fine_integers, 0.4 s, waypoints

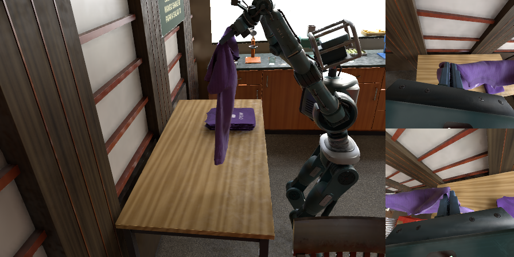R 536 -207 1507, 73 43 -53, 28 -90 -35, 3. L 533 297 1555, 76 -20 -62, -25 -97 0, 4. Base. Camera 423 1525 1811, 19 -87 -46, -98 -17 -7
53625,-20652,150722,-24150,-1376,-11809,281,53254,29712,155538,27044,-3492,13187,377,0,0,0

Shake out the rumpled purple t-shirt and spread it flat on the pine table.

46756,-20604,151423,-24146,-1360,-11819,0,46388,29680,158140,27047,-3475,13190,0,3,-3,0
